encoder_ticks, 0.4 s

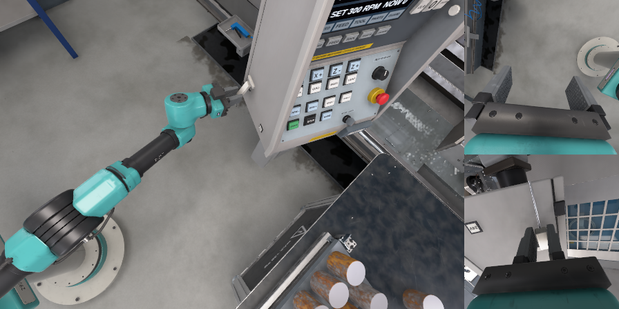R joints -4 75 40 -130 29 117, 1030 -157 1018, 95 -25 -19, 26 97 1, 21. L joints -28 -1 117 -16 48 131, 466 169 1227, 36 -28 -89, -93 -19 -32, 94. Camera 706 -424 1640, 28 18 -94, 75 -66 9
1998,2901,2508,574,2377,3378,21,1734,2032,3374,1866,2593,3537,94

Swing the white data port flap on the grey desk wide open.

1956,2878,2535,719,2480,3269,17,1734,2032,3374,1866,2593,3537,94
